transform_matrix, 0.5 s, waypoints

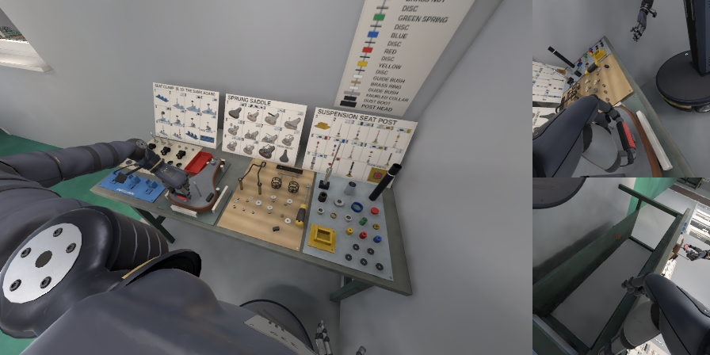R 229 -164 702, 95 -2 -30, -5 98 -22, 96, tips 15 -12 123, 21 106 124, 4 106 125, -13 107 122, -28 104 102. L 291 536 876, 0 -1 -100, -25 97 -1, 28, tips 15 -17 124, 16 -75 125, 6 -45 63, -10 -43 56, -22 -42 51. Head 32 49. Camera 117 41 1447, 56 35 -75, 52 -85 0
right matrix: -0.294 -0.047 0.955 0.229 -0.221 0.975 -0.020 -0.164 -0.930 -0.217 -0.297 0.702; gripper: 0.096; thumb: 0.015 -0.012 0.123; index: 0.021 0.106 0.124; middle: 0.004 0.106 0.125; ring: -0.013 0.107 0.122; little: -0.028 0.104 0.102
left matrix: -0.967 -0.254 -0.005 0.291 -0.254 0.967 -0.009 0.536 0.007 -0.007 -1.000 0.876; gripper: 0.028; thumb: 0.015 -0.017 0.124; index: 0.016 -0.075 0.125; middle: 0.006 -0.045 0.063; ring: -0.010 -0.043 0.056; little: -0.022 -0.042 0.051
head: 0.551 0.849

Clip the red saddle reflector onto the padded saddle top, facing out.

right matrix: -0.295 -0.047 0.954 0.229 -0.221 0.975 -0.020 -0.164 -0.930 -0.217 -0.298 0.702
left matrix: -0.975 -0.224 0.004 0.290 -0.224 0.974 -0.025 0.535 0.002 -0.025 -1.000 0.860; gripper: 0.013; thumb: 0.017 -0.045 0.117; index: 0.019 -0.049 0.117; ring: -0.011 -0.043 0.055; little: -0.021 -0.042 0.051
